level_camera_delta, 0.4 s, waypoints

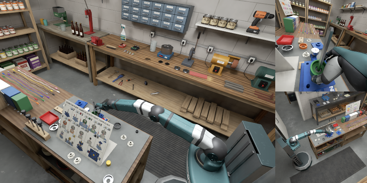R -264 907 832, -43 88 -20, -43 0 90, 36, tips 15 12 124, 15 82 125, 6 44 63. Base. Camera 1008, 6 61 79, 100 -9 0

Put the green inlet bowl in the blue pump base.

R500508500500500500485t501512499i501490499m500500500 B500500500
